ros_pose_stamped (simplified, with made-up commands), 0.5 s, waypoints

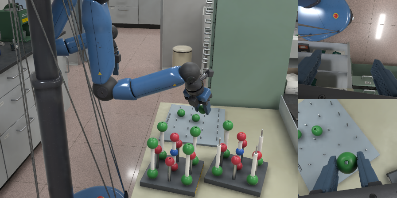R 464 -281 153, 43 31 -85, 58 -81 0, 37. L 196 216 148, 0 0 -100, 54 84 0, 94. Base. Camera -115 -1432 761, 27 87 -41, 96 -29 0
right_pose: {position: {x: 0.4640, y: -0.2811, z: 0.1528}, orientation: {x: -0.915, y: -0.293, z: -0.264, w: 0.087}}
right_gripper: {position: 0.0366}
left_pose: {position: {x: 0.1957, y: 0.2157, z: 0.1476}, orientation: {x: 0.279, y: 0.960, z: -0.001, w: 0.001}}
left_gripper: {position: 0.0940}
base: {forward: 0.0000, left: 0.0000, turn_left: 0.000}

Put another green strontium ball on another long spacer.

right_pose: {position: {x: 0.4211, y: -0.4683, z: 0.1948}, orientation: {x: -0.919, y: -0.282, z: -0.265, w: 0.079}}
right_gripper: {position: 0.0311}
left_pose: {position: {x: 0.1958, y: 0.2157, z: 0.1476}, orientation: {x: 0.279, y: 0.960, z: -0.001, w: 0.001}}
